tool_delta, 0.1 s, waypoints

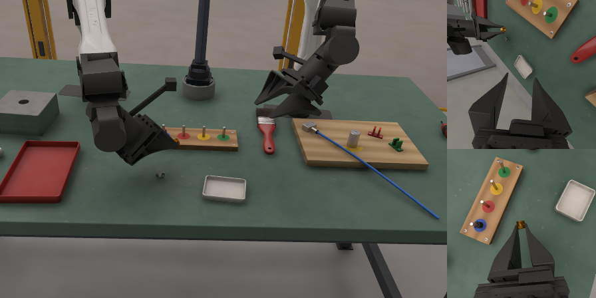R -80 515 786, 56 78 27, 55 -10 -83, 15. L 124 426 812, -62 71 -32, 70 69 18, 50. Camera 576, 4 56 83, 100 -7 0

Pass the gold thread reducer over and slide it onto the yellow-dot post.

R524522485492520495490 L515460536513526504496
